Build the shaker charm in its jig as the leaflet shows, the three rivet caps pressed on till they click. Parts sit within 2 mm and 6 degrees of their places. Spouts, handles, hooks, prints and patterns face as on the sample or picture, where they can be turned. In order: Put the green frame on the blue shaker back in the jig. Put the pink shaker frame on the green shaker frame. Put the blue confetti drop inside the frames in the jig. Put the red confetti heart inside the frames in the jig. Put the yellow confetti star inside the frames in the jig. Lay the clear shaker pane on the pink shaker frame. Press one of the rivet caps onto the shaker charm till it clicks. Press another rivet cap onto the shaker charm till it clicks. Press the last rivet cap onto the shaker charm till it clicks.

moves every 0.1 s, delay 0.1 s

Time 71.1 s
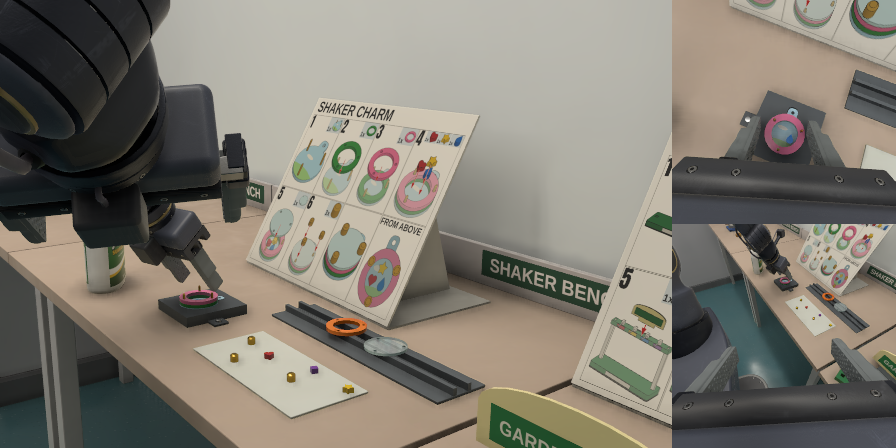C513 R469526369490551585598492517110e426444287 L455580505537578551581500441054e382476481

L500498500
hold
hold
L503500497498500501500
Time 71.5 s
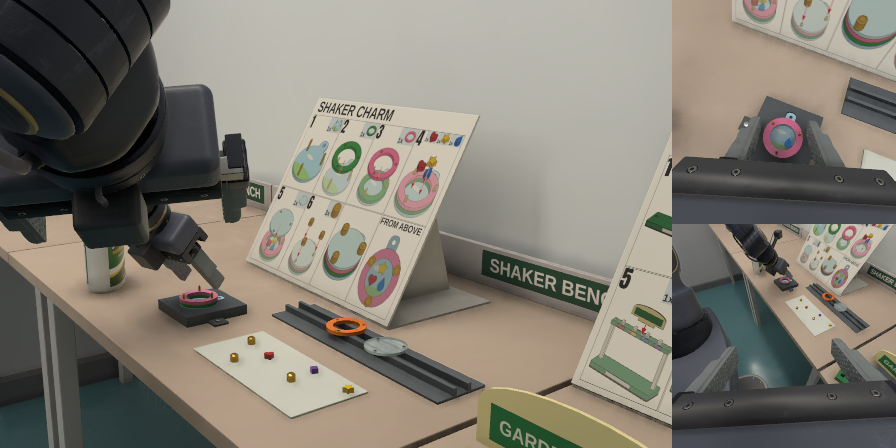C513 R469526369490551585598492517110e426444287 L455579505539574554581500441054e381477482

L506501493496500503500
L510502489493499505500
L512503486491499507500
L513502486491500507500
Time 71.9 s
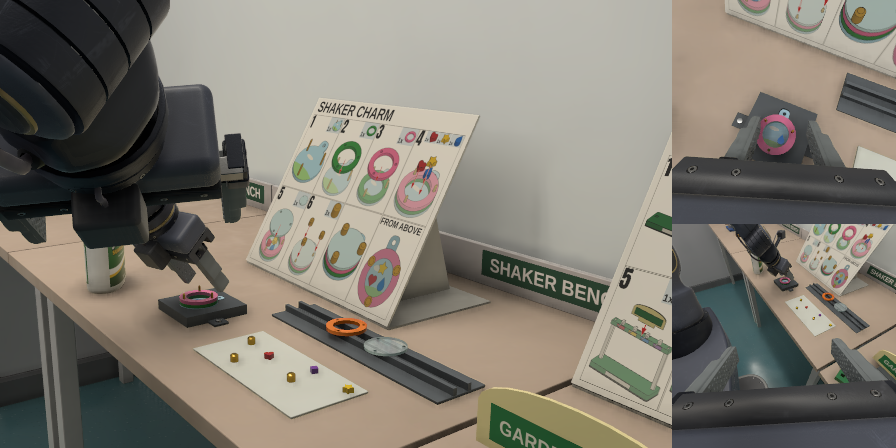C513 R469526369490551585598492517110e426444287 L457580503536579550581500442054e385475481

L511502487493500505500
L506503491496500503500
L502504496498500501500
L500505499
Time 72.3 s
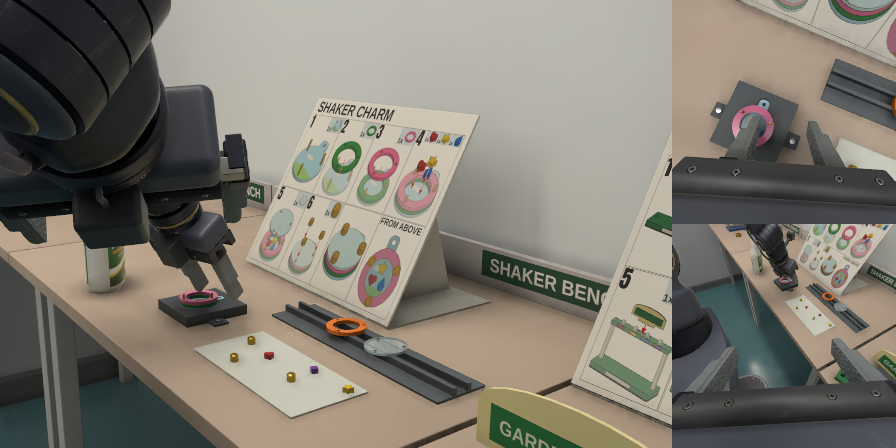C513 R469526369490551585598492517110e426444287 L462582498529586541581500442054e392474480

L500506500
L499506499
L499504499
L498501499500503500500
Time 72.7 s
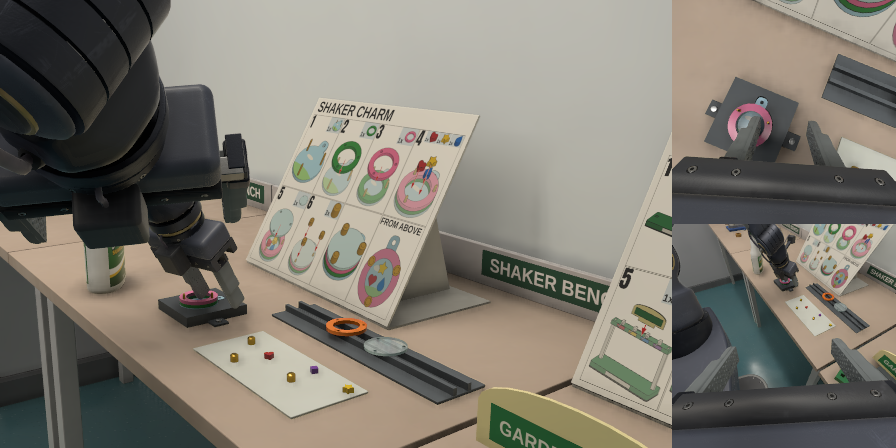C513 R469526369490551585598492517110e426444287 L462585498529586541581500442054e393476481

L498501498500507500500
L497501498500508500500
L497500498499508500500
hold
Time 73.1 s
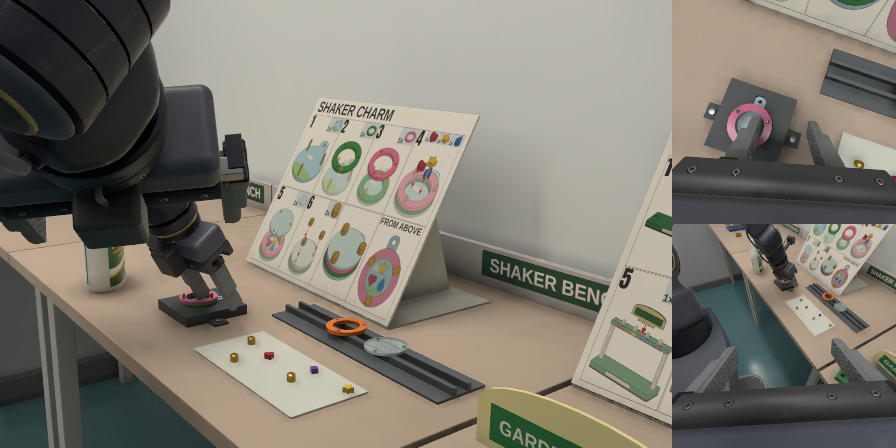C513 R469526369490551585598492517110e426444287 L462585497532586539577500436054e392475481

hold
L499500500500500500500
hold
hold
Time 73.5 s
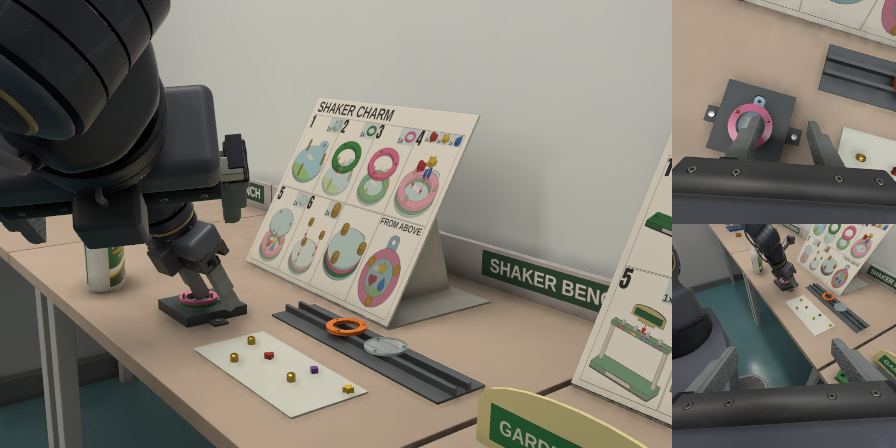C513 R469526369490551585598492517110e426444287 L461585497534587537574500432054e391474480

hold
L498500500500501500500
hold
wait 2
L499497500
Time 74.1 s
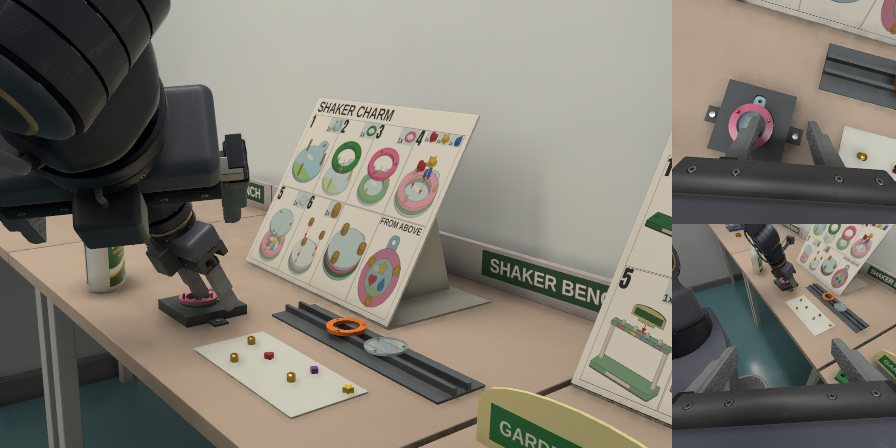C513 R469526369490551585598492517110e426444287 L461585497534587537573500432054e391474480

L499494500
L499491500e495495497
L498490501501500499500e494495497
L494493505503500497500
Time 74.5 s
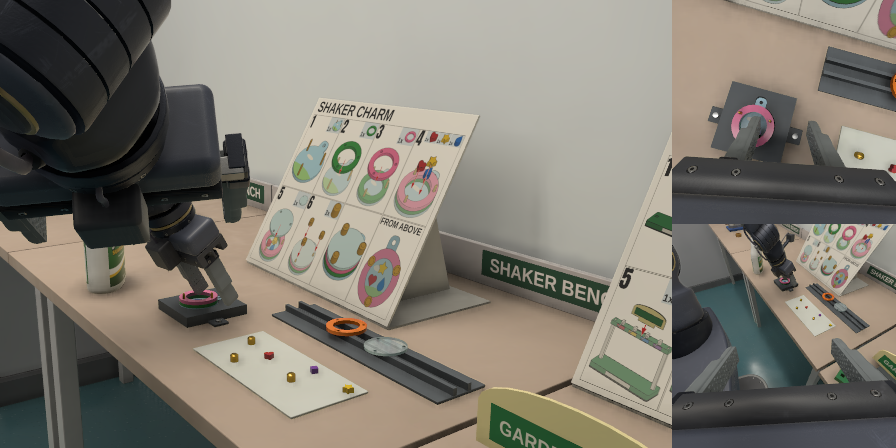C513 R469526369490551585598492517110e426444287 L461582497534586537573500432054e389472479

L492495509506500494500
L488496513508500493500
L488496514509500492500
L490496511507500493500
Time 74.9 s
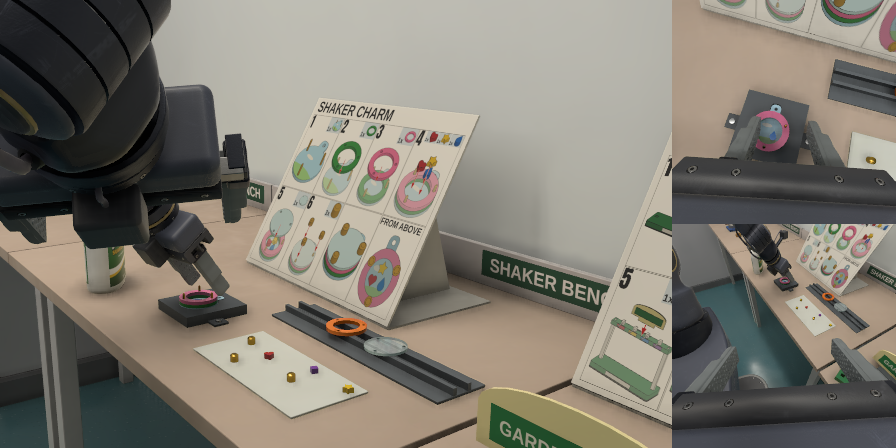C513 R469526369490551585598492517110e426444287 L457580503542578546573500432054e381475481

L493497508505500495500
L496498504
hold
hold
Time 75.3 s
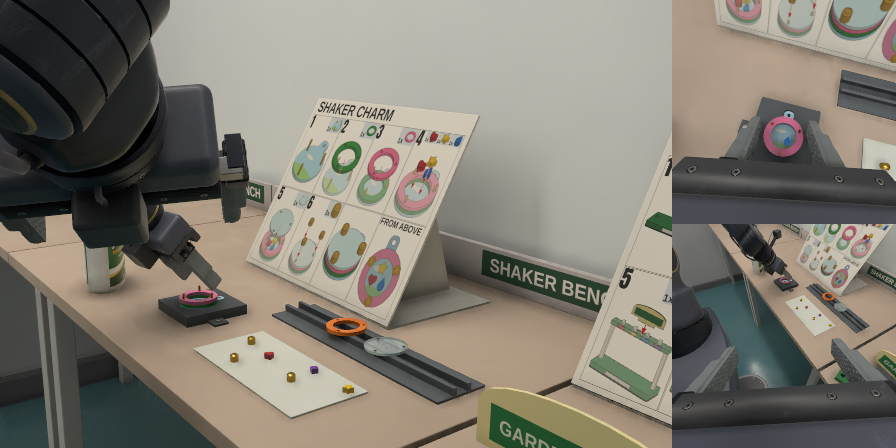C513 R469526369490551585598492517110e426444287 L455579505546574549573500432054e376477481

L502499496500500500467
L505499491
L511500483499500501500
L516500476
L522500467499499502500
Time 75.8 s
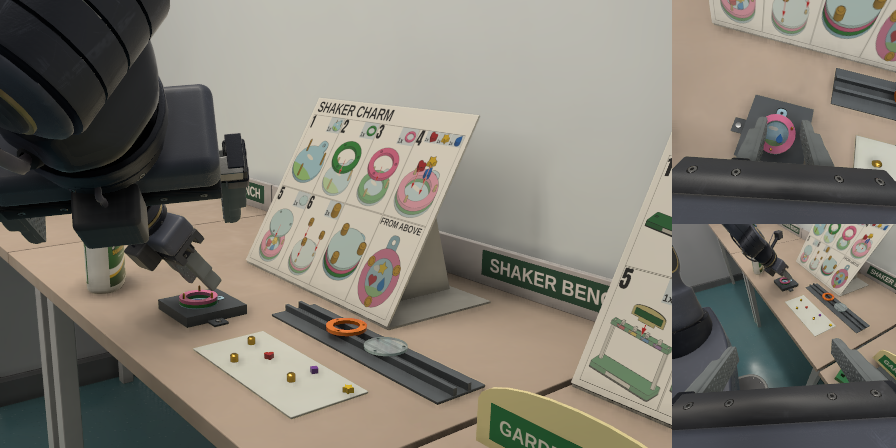C513 R469526369490551585598492517110e426444287 L458580500545575548573500432024e381478483

L526500461498499502500
L529501458497499502500
L530501457498499502500
L529500457498499502500
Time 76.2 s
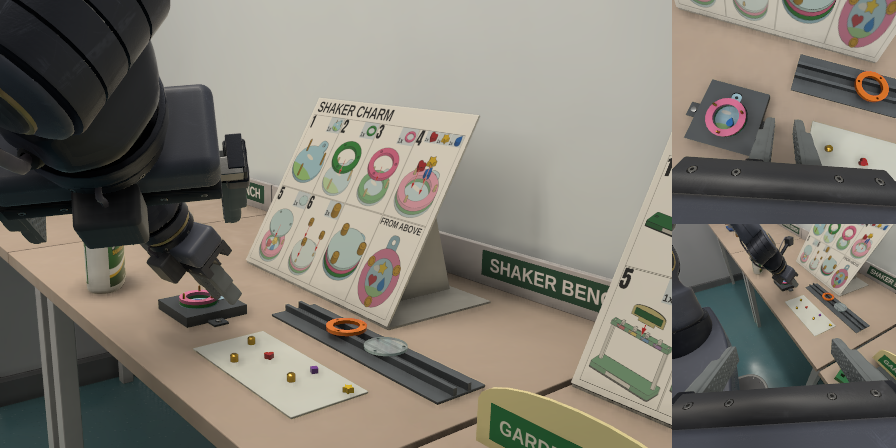C513 R469526369490551585598492516110e426444287 L469580484542578546574500433021e397482485

L528500458498499502500e542515500
L522502466498500502500
L518504472498500501500
L513506481
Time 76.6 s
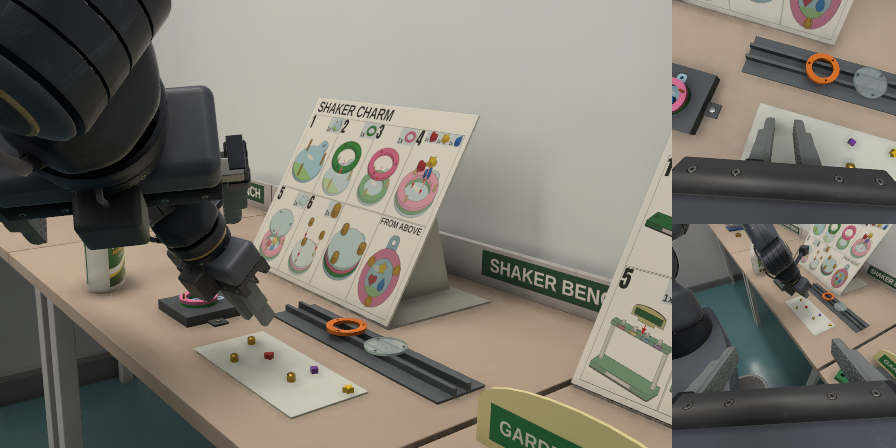C513 R469526369490551585598493516110e425445287 L480581467539580545574500433021e413488484

L507508489
L502506495
L500503498
L500501500
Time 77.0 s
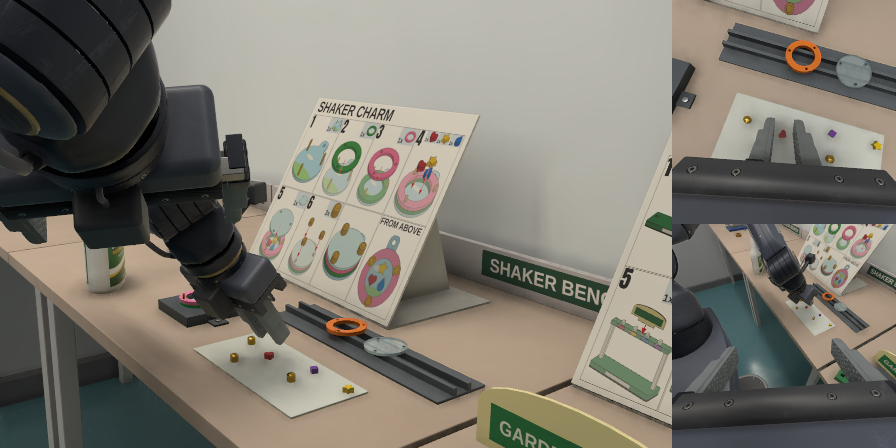C513 R469526369490551585598492517110e425445287 L483584463539581544575500434021e417491484

hold
L499500500
hold
hold
L499501499
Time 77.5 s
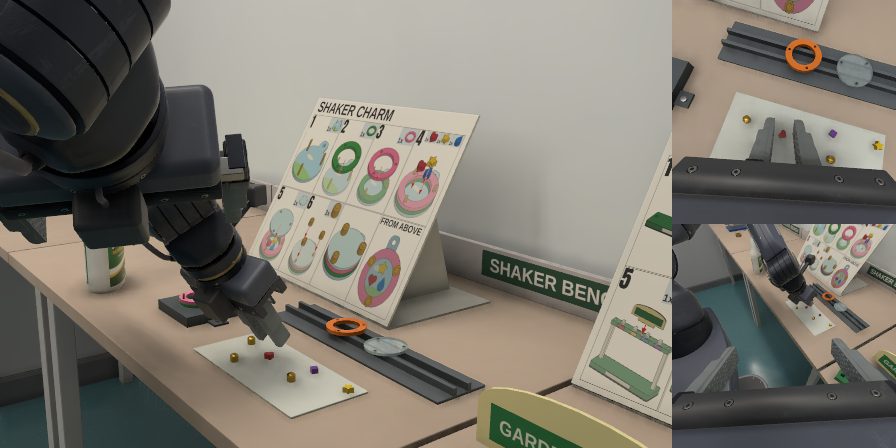C513 R469526369490551585598492517110e425445287 L483584463539581544575500434021e417491484

L499503499500499500500
L498507499500498500500
L498509499500497500500
L498508499
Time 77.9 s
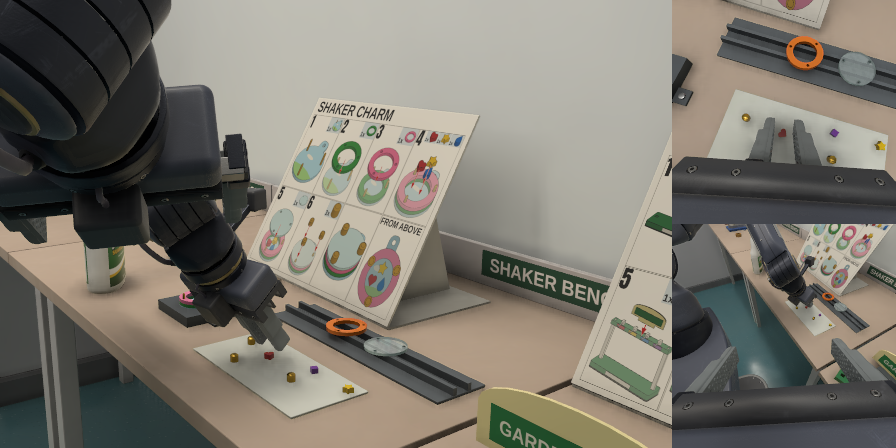C513 R469526369490551585598492517110e425445287 L483586463539581545576500435021e418493484

L499505499500499500500
hold
L499500499
L499499499500500500488
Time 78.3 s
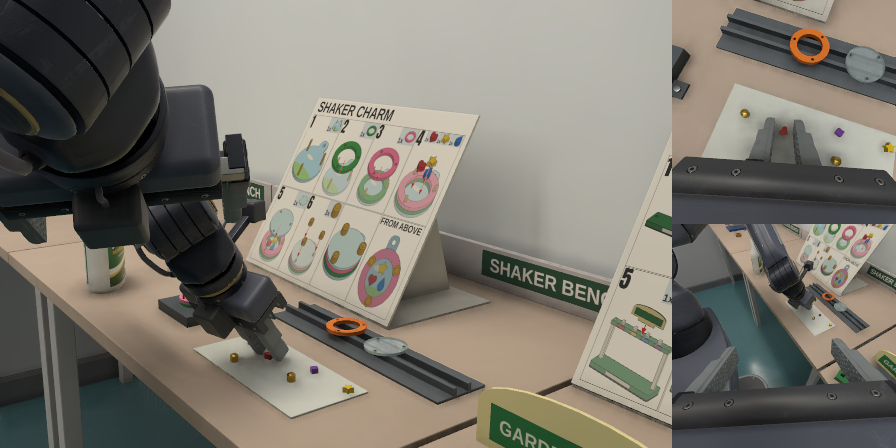C513 R469526369490551585598492517110e425445287 L483589463538581545577500436021e420495485

hold
hold
hold
hold
L499500500500500500497
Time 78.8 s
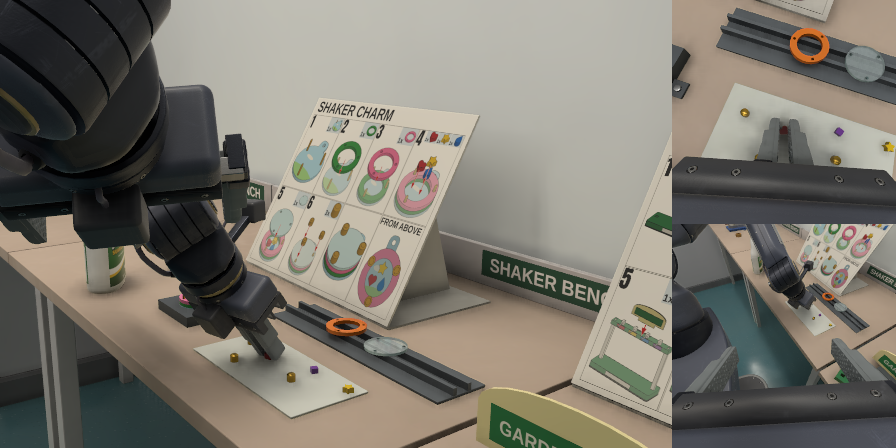C513 R469526369490551585598492517110e425445287 L483589463537581545577500436010e420495485

hold
hold
L499496500500501500500
L500493500500503500500
L501492499500508500500
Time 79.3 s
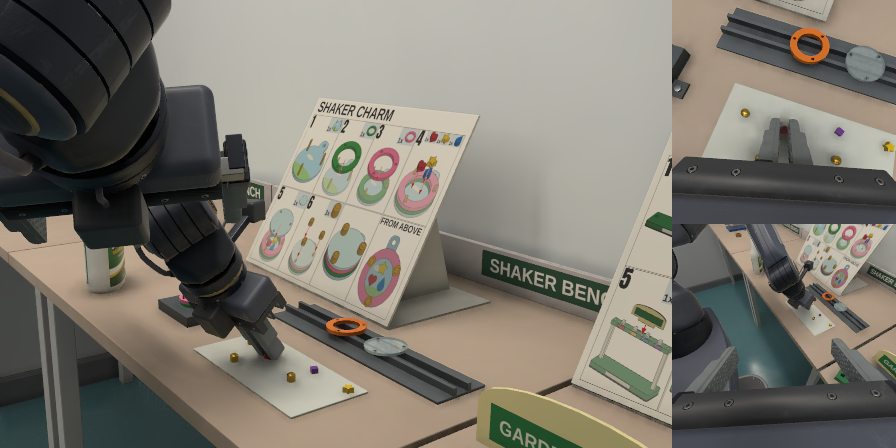C513 R469526369490551585598493517110e425445287 L482588463538581545577500436009e419495485

L501494499500514500500
L501496499500517500500
L501498499500519500500
L501499499500520500500
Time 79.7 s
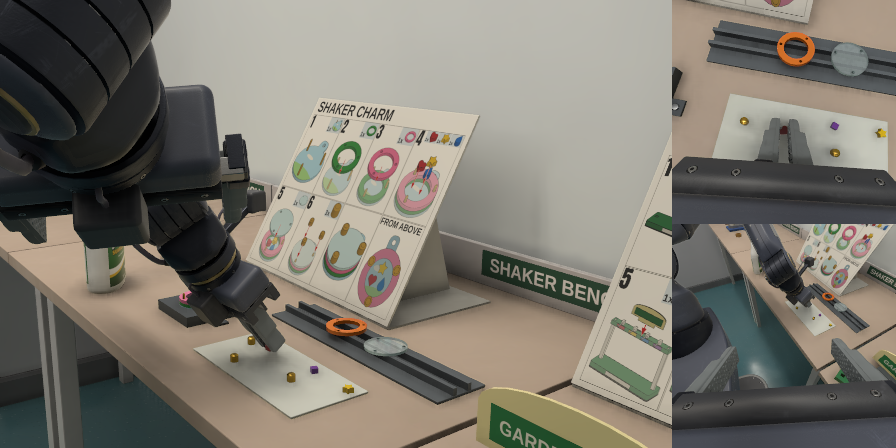C513 R469526369490551585598492517110e425445287 L483586463546581536562500421009e412490485

L500499499500520500500
L500499499500520500500
L501499499500519500500
L501499499500519499500
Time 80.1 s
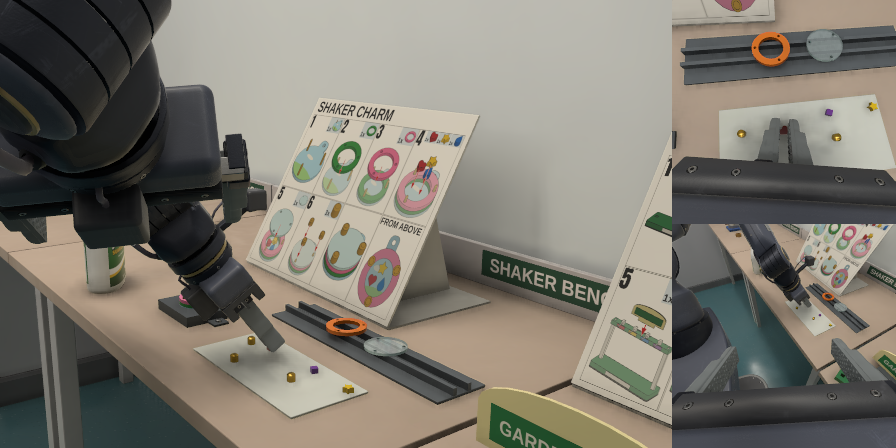C513 R469526369490551585598492517110e425445287 L484586463554581522536501407009e405485485

L500499499499520500500
L500499498499520500500
L500499499500519500500
L499500499500520500500
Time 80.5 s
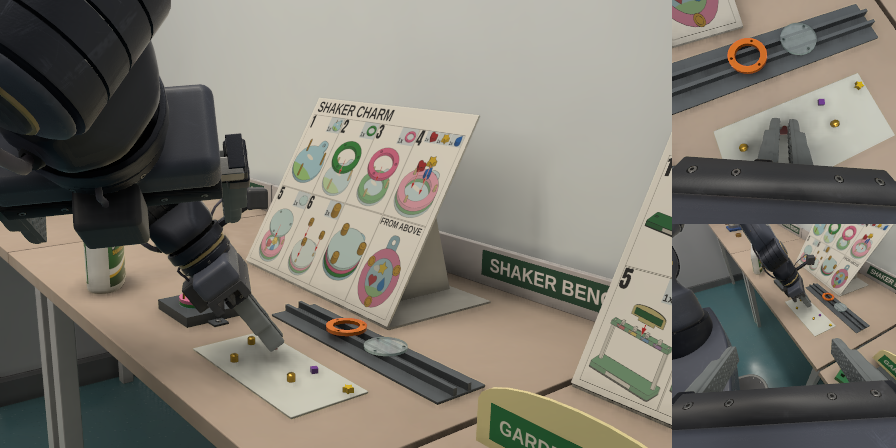C513 R469526369490551585598492517110e425445287 L484586462558581505508500400009e402480483

L499499498500520500500
L499499498500519500500
L499499498500519500500
L499499498500520500500
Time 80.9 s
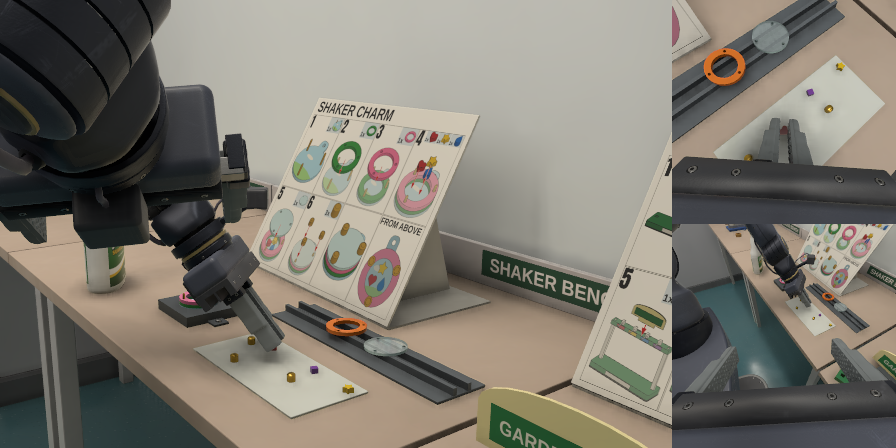C513 R469526369490551585598492517110e425445287 L484586462557581488479500402009e406474478

L498499498500520500500
L498499498500519500500
L498500499500518500500
L498503499500516500500
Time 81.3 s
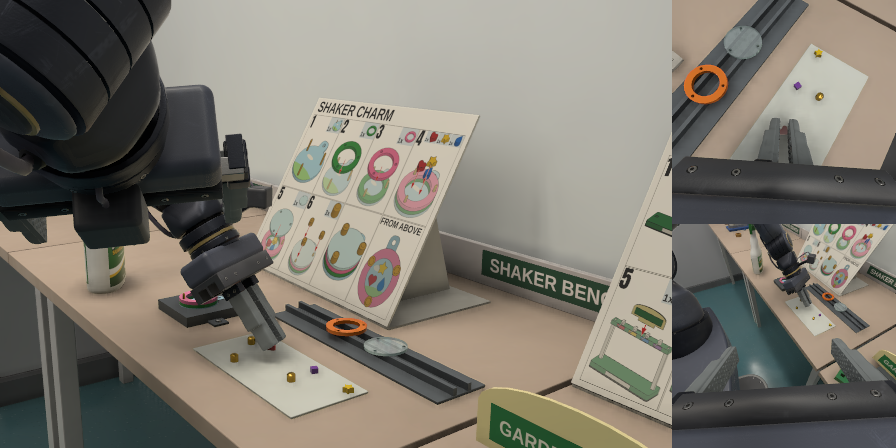C513 R469526369490551585598492517110e425445287 L484586461552581474455500411009e410472475

L498505499500512500500
L499505499500506500500
L499505499500502500509
hold
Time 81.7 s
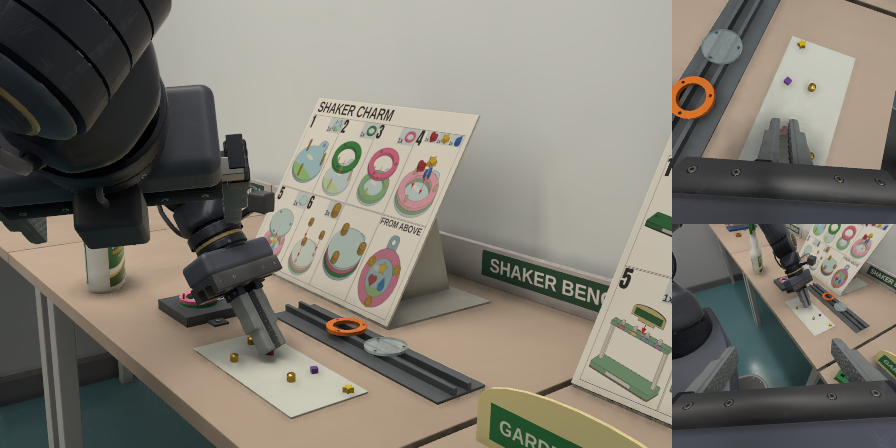C513 R469526369490551585598492517110e425445287 L483588461547581465440500420009e414474476

hold
L500499500
hold
hold
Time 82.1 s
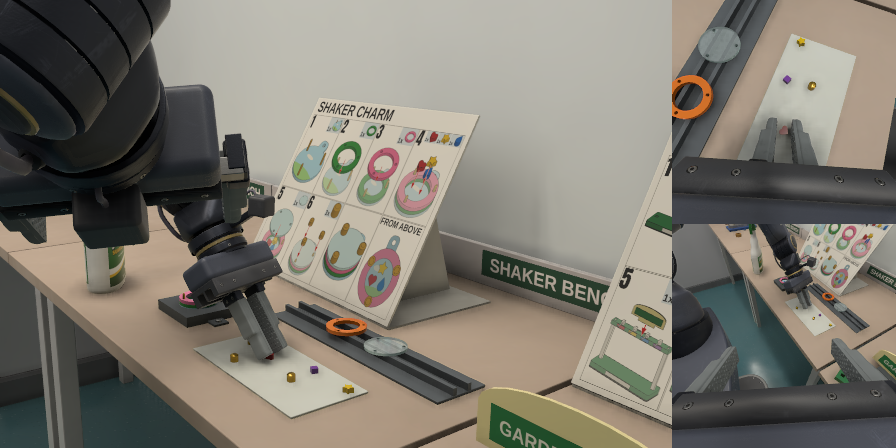C513 R469526369490551585598492517110e425445287 L483589461547581465439500420018e414475476

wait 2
L499496499
L499492499
L500489499500499500500
L500490499500496500500
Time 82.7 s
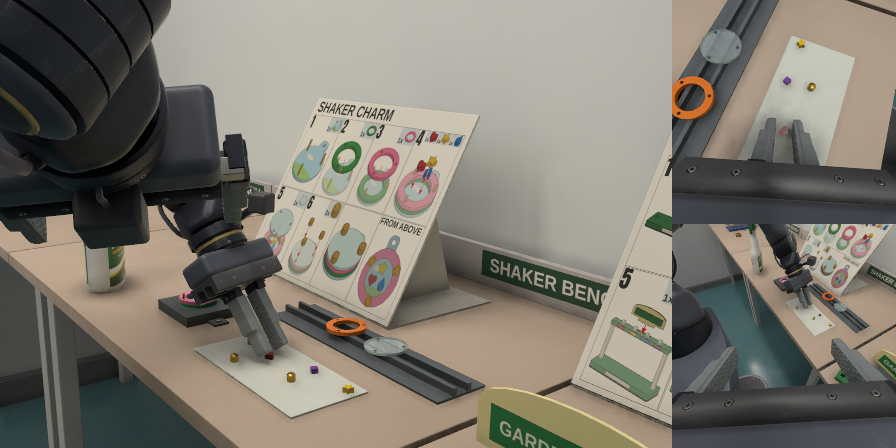C513 R469526369490551585598492517110e425445287 L483587461547581465439500420018e413474475

L501493500500491499500
L501496500499486499500
L501499500499483499500
L501499500500481498500
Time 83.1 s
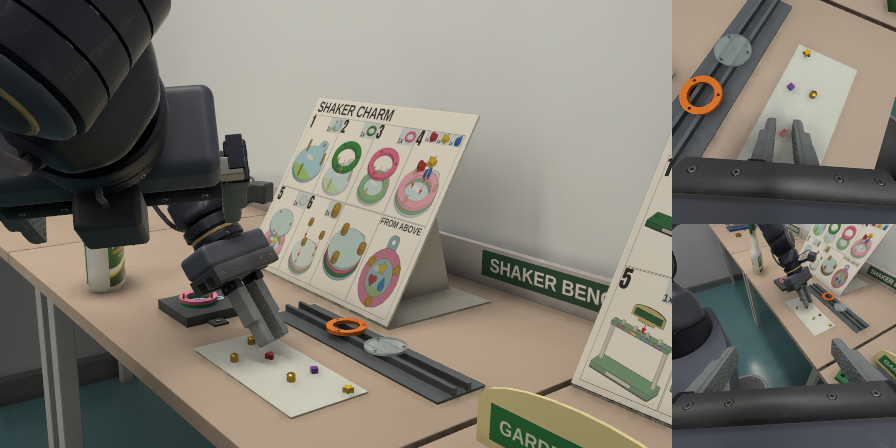C513 R469526369490551585598492517110e425445287 L484584461551581470450500413018e411471475

L501499500500480498500
L500499500499480498500
L500500500499481499500
L500500501500481499500
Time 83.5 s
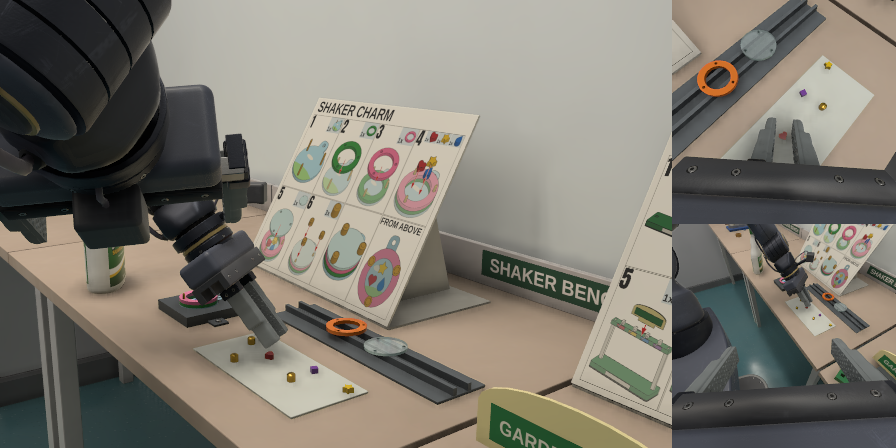C513 R469526369490551585598492517110e425445287 L484584461560579488480500402018e400478482

L500499500501481498500e482530519
L500499501501480498500
L501498501500480498500
L500499501500480498500
